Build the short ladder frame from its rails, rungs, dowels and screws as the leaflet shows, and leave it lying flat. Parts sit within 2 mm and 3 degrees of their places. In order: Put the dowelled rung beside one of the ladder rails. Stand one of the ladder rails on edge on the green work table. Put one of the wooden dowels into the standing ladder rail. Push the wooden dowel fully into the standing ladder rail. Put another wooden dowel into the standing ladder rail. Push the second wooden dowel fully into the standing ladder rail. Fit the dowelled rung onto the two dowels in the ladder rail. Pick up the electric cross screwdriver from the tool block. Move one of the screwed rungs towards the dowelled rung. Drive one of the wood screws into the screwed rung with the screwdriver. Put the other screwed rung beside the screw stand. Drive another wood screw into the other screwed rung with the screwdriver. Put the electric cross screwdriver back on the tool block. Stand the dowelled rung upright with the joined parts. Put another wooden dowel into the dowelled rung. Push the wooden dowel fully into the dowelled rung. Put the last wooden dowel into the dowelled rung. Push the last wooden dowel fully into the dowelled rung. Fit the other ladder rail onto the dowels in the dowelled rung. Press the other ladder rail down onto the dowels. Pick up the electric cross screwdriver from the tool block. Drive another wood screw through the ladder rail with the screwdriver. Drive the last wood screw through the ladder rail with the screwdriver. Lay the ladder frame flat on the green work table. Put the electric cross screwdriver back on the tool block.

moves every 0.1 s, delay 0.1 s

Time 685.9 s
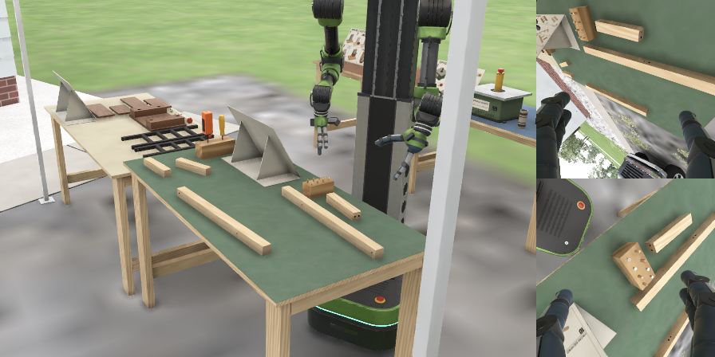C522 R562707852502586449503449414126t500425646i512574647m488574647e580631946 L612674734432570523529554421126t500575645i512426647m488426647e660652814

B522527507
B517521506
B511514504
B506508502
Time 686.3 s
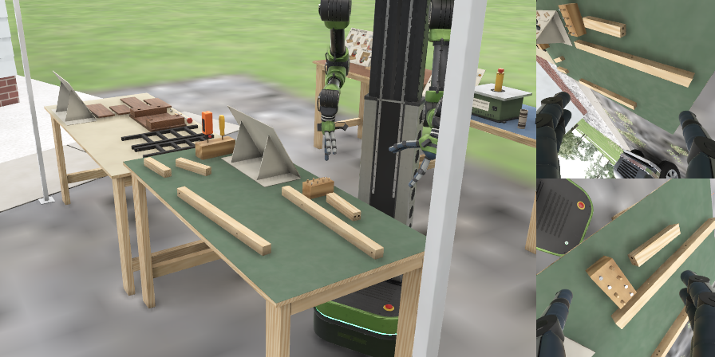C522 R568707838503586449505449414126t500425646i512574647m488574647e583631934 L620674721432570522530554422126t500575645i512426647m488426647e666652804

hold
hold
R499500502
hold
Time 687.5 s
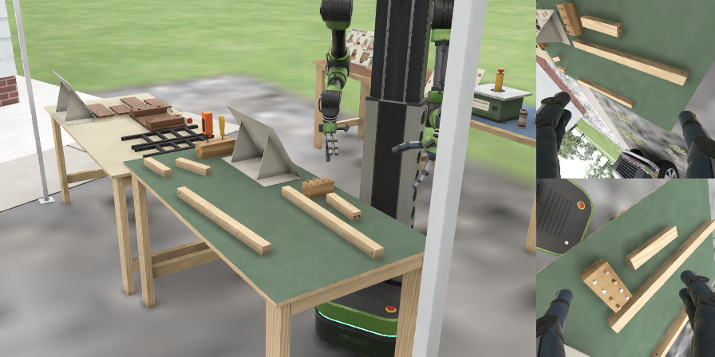C522 R568707836504586449510449414125t500428646i512570647m488570647e582633932 L620674720432570521531554422126t500575645i512426647m488426647e666652803

R500506469499463511500t500511499i500490499m500490499
R501507464499459514500t500511500i500489500m500489500
R502508462499457515500t500511500i500489500m500489500
R504508461499457515500t500512500i500488500m500488500
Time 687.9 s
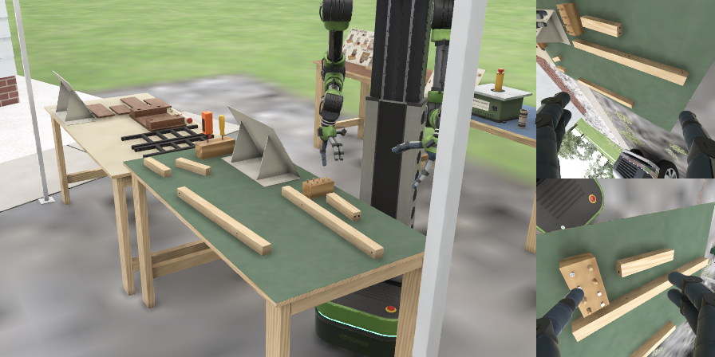C522 R568709825515587452552452429095t500443646i512555647m488555647e574639923 L620674720432570522531554422126t500575645i512426647m488426647e666652803

R505508461500456516500t500511500i500489500m500489500
R507509460500457516500t500511500i500489500m500489500
R508511460501457517500t500504500i500497500m500497500
R509513461501458518500t500517498i500487499m500487499
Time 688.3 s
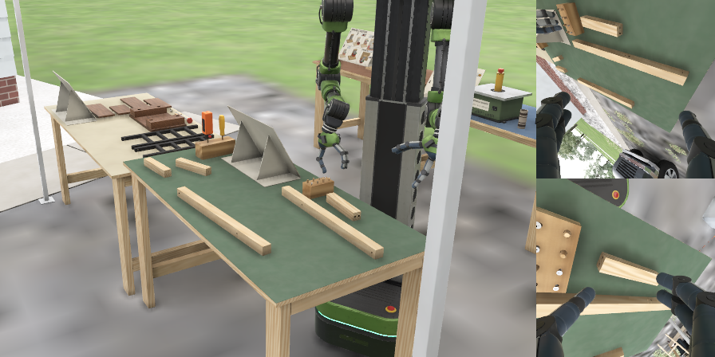C522 R571713811521590462588465467068t500457646i512542647m488542647e569646911 L620674720432570522531554422126t500575645i512426647m488426647e666652803

R510515463502458519500t500503500i500498500m500498500
R510519466502458519500t500517497i500486498m500486498
R510522470503460518500t500496500i500502500m500502500
R509524478503465516500
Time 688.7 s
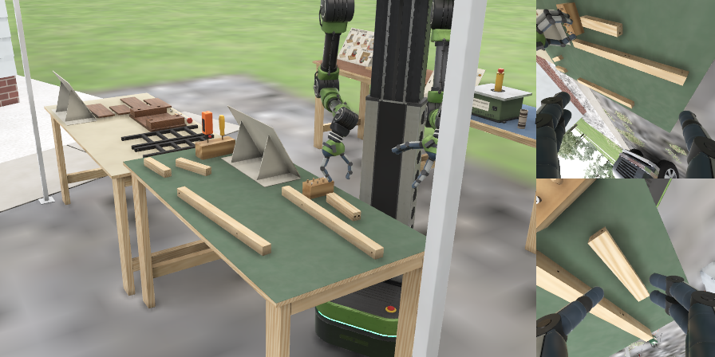C522 R574719799517595474598487515046t500469644i512533646m488533646e567650898 L620674720432570522531554422126t500575645i512426647m488426647e666652803

R507521485503473513500t500491501
R504514493502483508500
R502507497i500501500m500501500
hold
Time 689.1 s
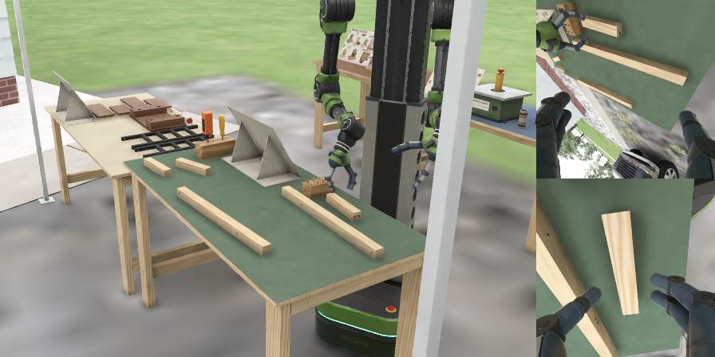C522 R576726794510598482590499544060t500461645i512538646m488538646e567652893 L620674720432570522531554422126t500575645i512426647m488426647e666652803

R500500501
hold
hold
hold
hold
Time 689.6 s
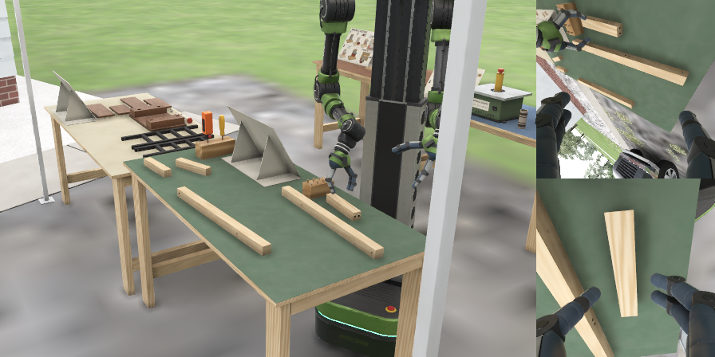C522 R576726793510598482590499545060t500461645i512538646m488538646e567652893 L620674720432570522531554422126t500575645i512426647m488426647e666652803

R500499502
hold
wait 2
R502511498500500501500
R503523494
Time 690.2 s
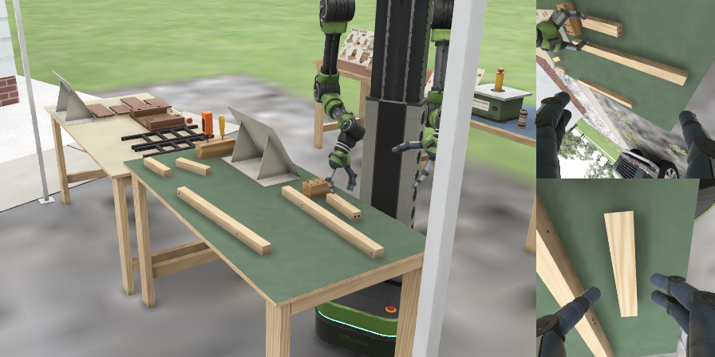C522 R576726794510598482590500545060t500461645i512538646m488538646e567652893 L620674720432570522531554422126t500575645i512426647m488426647e666652803

R504533492499500501500
R503535492
R503530494
R502523496
